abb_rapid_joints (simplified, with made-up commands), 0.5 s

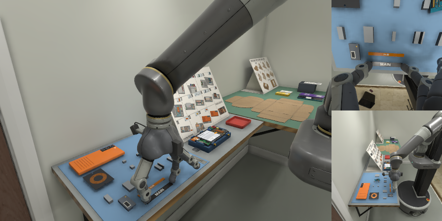R joints -86 39 -51 111 26 57 91, 413 360 828, 0 0 -100, -5 -100 0, 76, tips 0 -51 176, 30 124 157, 0 48 178, -30 124 157. Torso joints 671. Base. Camera 131 664 1183, 61 -72 -33, -76 -65 -1
MoveAbsJ [-85.9,39.5,-50.9,111.3,25.5,57.2,90.8], v10, fine, tool0;
g_MoveTo 75.9;
Set_thumb [0.0,-50.7,176.0];
Set_index [30.3,124.2,156.9];
Set_middle [0.0,48.5,178.3];
Set_ring [-30.3,124.3,157.3];
Set_torso [670.9];
Set_base [0.0,0.0,0.0];

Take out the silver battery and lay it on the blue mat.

MoveAbsJ [-88.7,38.1,-55.4,111.7,24.0,60.6,94.7], v50, fine, tool0;
g_MoveTo 51.9;
Set_thumb [0.0,-38.7,176.0];
Set_index [30.3,124.3,156.8];
Set_middle [0.0,36.5,178.3];
Set_ring [-30.3,124.7,157.3];
Set_base [0.2,0.0,0.0];
